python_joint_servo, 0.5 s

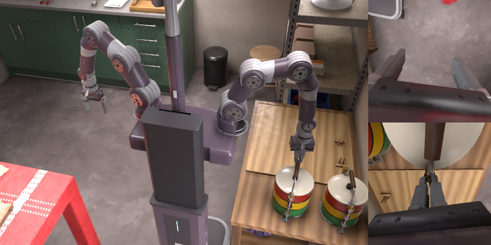R joints 78 24 41 106 -1 8 -88, 120 -483 201, 0 -1 -100, -18 98 -1, 10. L joints 72 28 20 108 0 24 -72, 172 528 267, 0 0 -100, 0 100 0, 94. Torso joints 882. Base. Camera -1029 -344 1396, 71 24 -67, 28 -96 -5
right.servo_j([1.368, 0.411, 0.724, 1.851, -0.017, 0.147, -1.534])
right.gripper.move(0.010)
left.servo_j([1.250, 0.495, 0.350, 1.883, -0.001, 0.416, -1.249])
left.gripper.move(0.094)
torso.move(0.882)
base.move(0.000, 0.000, 0.000)

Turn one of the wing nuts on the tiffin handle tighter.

right.servo_j([1.369, 0.429, 0.725, 1.843, 0.003, 0.137, -1.517])
